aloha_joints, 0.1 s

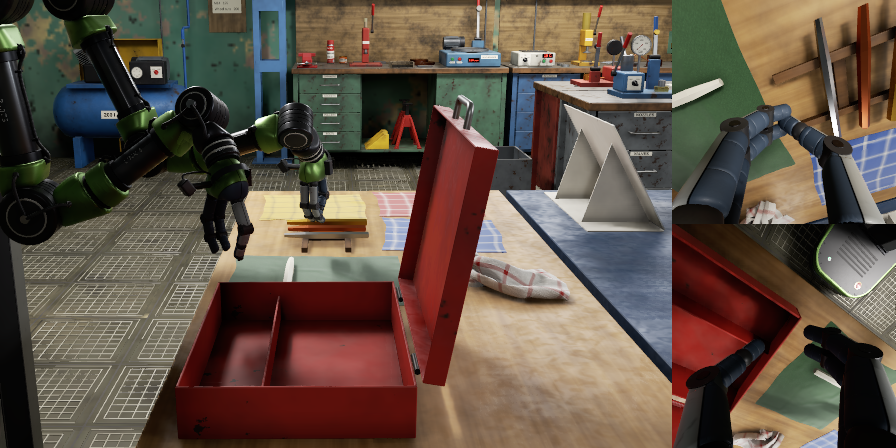R joints -3 0 126 -32 -98 -139, 464 -257 145, 0 -1 -100, -64 77 0, 43, tips 0 -30 145, 12 30 147, -12 30 147. L joints -16 19 89 -46 -97 -108, 598 166 87, 5 9 -99, 41 91 10, 0, tips 0 2 143, 12 -1 145, -12 -1 145. Torso joints 681. Base. Camera 671 -1552 545, -2 96 -27, 100 2 0
[-0.285, 0.335, 1.558, -0.796, -1.692, -1.889, 0.00, 0.000, 0.002, 0.143, 0.012, -0.001, 0.145, -0.012, -0.001, 0.145, -0.059, -0.001, 2.202, -0.555, -1.710, -2.428, 0.34, 0.000, -0.030, 0.145, 0.012, 0.030, 0.147, -0.012, 0.030, 0.147, 0.681, 0.000, 0.000, 0.000]

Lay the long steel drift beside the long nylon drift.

[-0.276, 0.338, 1.555, -0.793, -1.696, -1.884, 0.00, 0.000, 0.001, 0.141, 0.012, 0.000, 0.144, -0.012, -0.001, 0.144, -0.059, -0.002, 2.203, -0.555, -1.710, -2.428, 0.34, 0.000, -0.031, 0.145, 0.012, 0.029, 0.146, -0.012, 0.029, 0.146, 0.681, 0.000, 0.000, 0.000]
